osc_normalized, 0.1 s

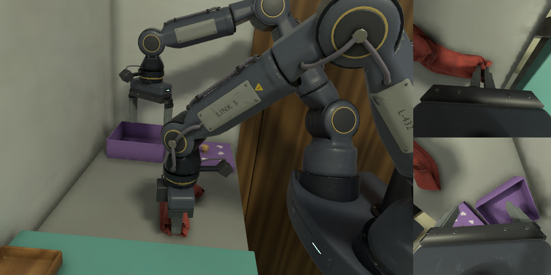R 550 -297 130, 0 0 -100, 79 -62 0, 110. L 481 15 16, 1 -12 -99, -3 99 -12, 7. Base. Camera 528 574 445, -15 -92 -37, -99 13 10

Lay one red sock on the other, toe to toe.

[0.000, 0.000, 0.000, 0.000, 0.000, 0.000, -1.00, 0.000, -0.010, 0.000, -0.036, 0.000, -0.006, 0.97, 0.000, 0.000, 0.000]
